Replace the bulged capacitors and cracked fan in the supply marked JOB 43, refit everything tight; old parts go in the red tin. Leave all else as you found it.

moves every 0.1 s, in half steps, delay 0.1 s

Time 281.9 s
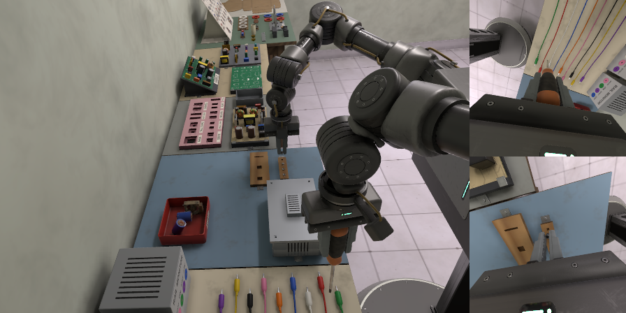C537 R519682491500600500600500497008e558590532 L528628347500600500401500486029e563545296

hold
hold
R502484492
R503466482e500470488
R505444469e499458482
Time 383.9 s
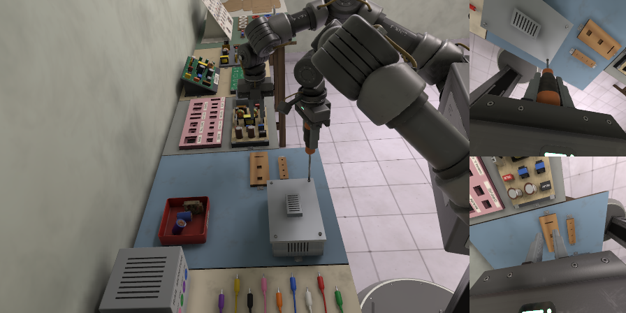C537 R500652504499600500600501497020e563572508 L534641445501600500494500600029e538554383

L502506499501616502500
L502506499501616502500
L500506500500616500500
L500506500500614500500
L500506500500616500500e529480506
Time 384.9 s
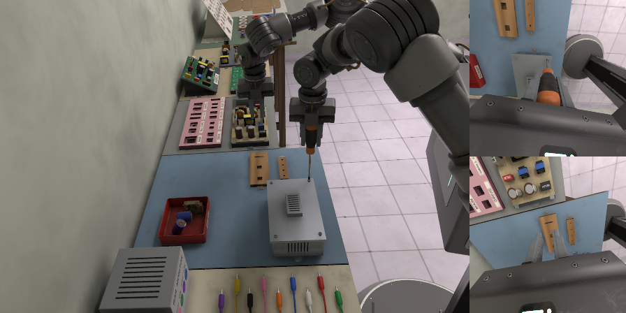C537 R500652504499600500600501497020e563572508 L534641445500600500592500460029e550545384

L500506500500616500500e495504499
L500506500500614500500
L498506501502616499500e497502499
L500506500502616499500e497502499
L500506500500616500500
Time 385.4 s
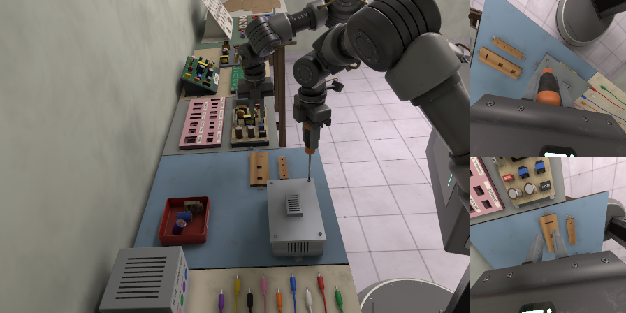C537 R500652504499600500600501497020e563572508 L534641445500600500523500403029e550545385

L500506500500608500500
L500506500500572500500
L500506500500530500500
hold
hold
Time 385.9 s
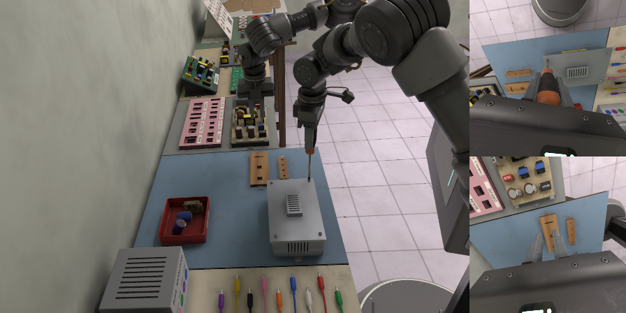C537 R500652504499600500600501497020e563572508 L534641445500600500463500407029e553544385

L500498500
L500492500500494500500
L500490500500454500500
L502494499500408500500
L501498497500384500500
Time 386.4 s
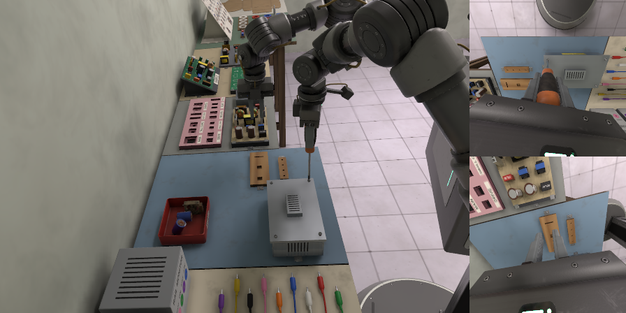C537 R500652504499600500600501497020e563572508 L534640445500600500494500400029e551545384

L499500498500382500500
L500500500500382500500
L503500501500382500500
L503500501500380500500
L502500499500380500500
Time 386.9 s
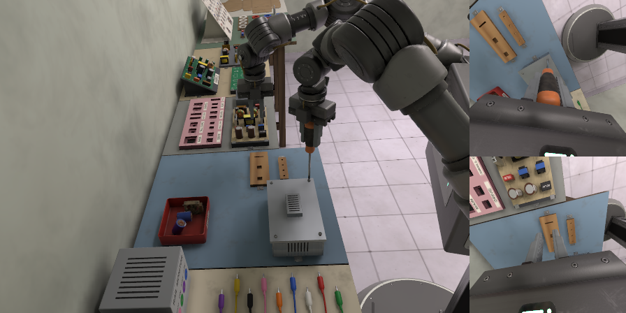C537 R500652504499600500600501497020e563572508 L534640445500600500585500448029e543550383

L500500500500382500500
L500500500500380500500
L501500502498382501500e482518501
L503500501498380501500
L503500501500380500500
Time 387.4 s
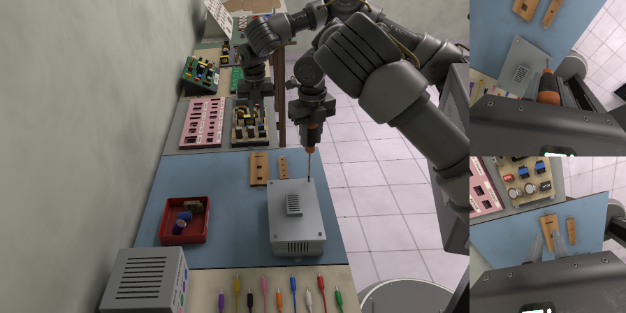C537 R500652504499600500600501497020e563572508 L534640445500600500586500550029e537555383

L500500500500380500500
L497500499500382500500e489512502
L500500500500382500500e498504501
L502500499500382500500e503498501
L503500501500380500500e501500502
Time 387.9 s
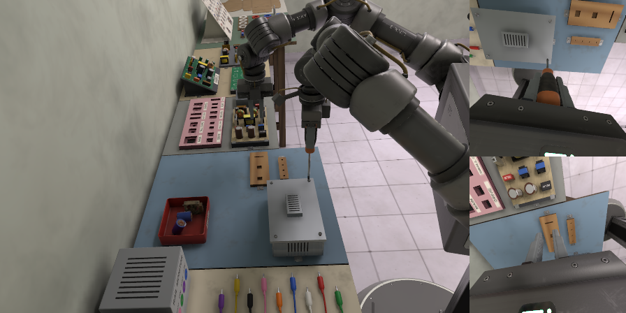C537 R500653504499600500600501497020e563572508 L534641445500600500497500600029e535559383

L500498500500380500500e503496501
L500500500500380500500e498504501
L499500498500382500500e500500500
L500500500500390500500
L500504500500430500500
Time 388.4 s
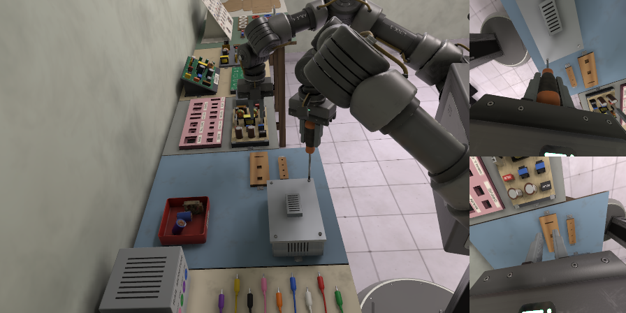C537 R500652504499600500600501497020e563572508 L534640445500600500411500546029e534559383

L500510500500480500500
L500508500500544500500e506492499
L500506500500594500500e517480497
L502506499500618500500
L502506499500624500500
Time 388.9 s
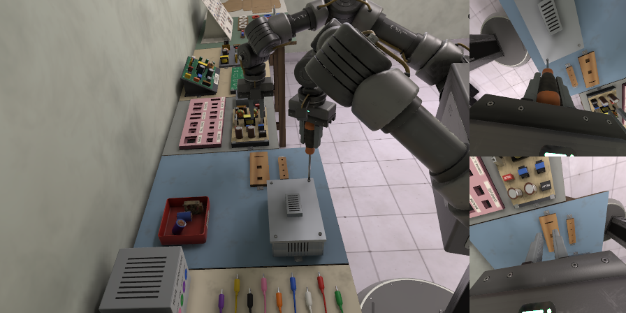C537 R500652504499600500600501497020e563572508 L534641445500600500438500578029e536557383

L500506500498626501500
L500506500498626501500
L500506500500624500500
L502506499500622500500
L500506500500624500500
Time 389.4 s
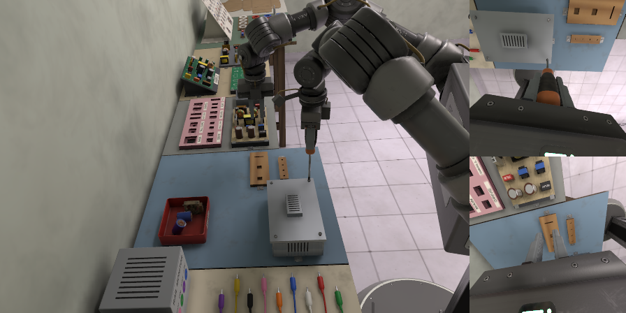C537 R500652504499600500600501497020e563572508 L534641445501600500542500591029e541552383

L500506500501626502500
L499506498501624502500
L499506498501624502500e531478505
L500506500500624500500
L500506500498624501500
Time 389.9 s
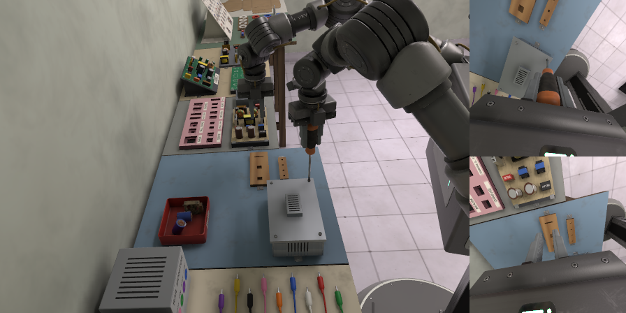C537 R500652503499600500600501497020e563572508 L534642445501600500600499503029e548547384

L500506500501624502500e515492505
L500506500500624500500e498500501
L497506499500624500500e496504500
L497506499500624500500e498502501
L498506501500624500500e497502499
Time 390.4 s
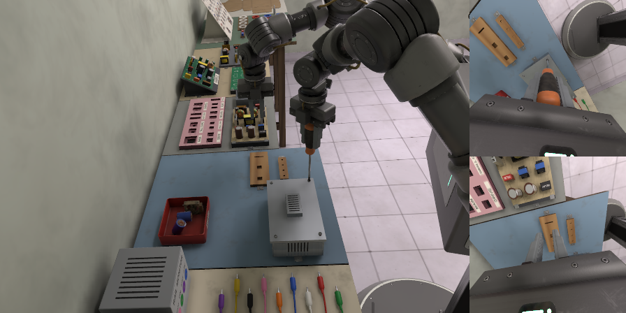C537 R500653504499600500600501497020e563572508 L534642445500600500548500412029e550546384

L500506500500626500500e499500503
L500506500500624500500
L500506500500616500500
L500506500500576500500
L500506500500532500500
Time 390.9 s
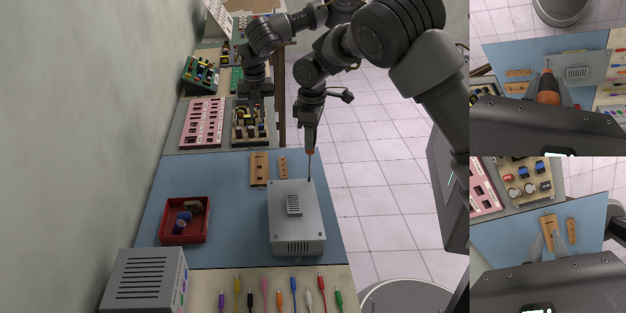C537 R500652504499600500600501497020e563572508 L534642445500600500455500411029e553544385

hold
hold
L500498500
L500492500500494500500
L500490500500454500500
L502494499500408500500
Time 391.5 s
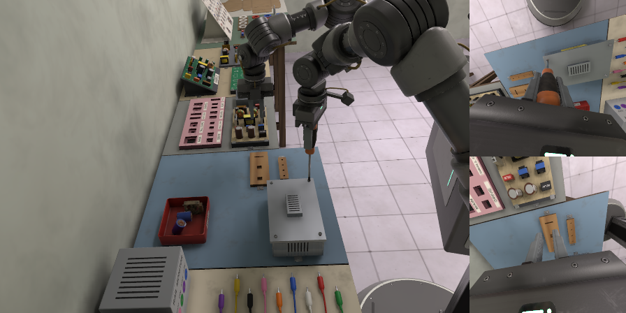C537 R500653504499600500600501497020e563572508 L534641445500600500457500410029e553544385

L502498499500386500500
L500500500500382500500
L500500500500380500500
L502500499500380500500
L502500499500380500500
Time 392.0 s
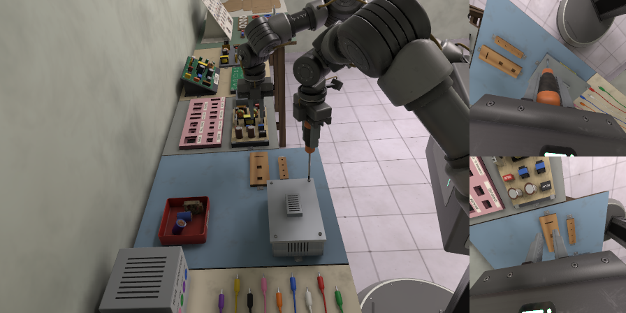C537 R500652504499600500600501497020e563572508 L534640445500600500545500411029e546547383

L502500499500384500500
L500500500500384500500
L500500500500382500500
L503500501500382500500e482518501
L503500501500382500500
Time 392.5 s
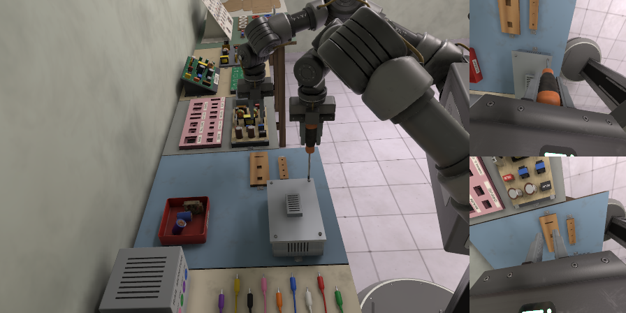C537 R500653504499600500600501497020e563572508 L534641445500600500600500509029e538554382

L501500502500382500500
L500500500500382500500
L500500500500380500500e490514503
L500500500500380500500e499504503
L500500500500380500500e504498502
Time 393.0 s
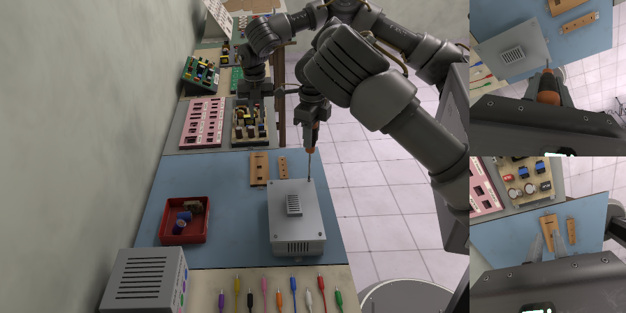C537 R500653504499600500600501497020e563572508 L534641445500600500540500592029e535558382

L500498500500380500500e499502503
L500498500500380500500e501500502
L500500500500382500500e499502503
L499500498499382498500e503498501
L500502500499388498500
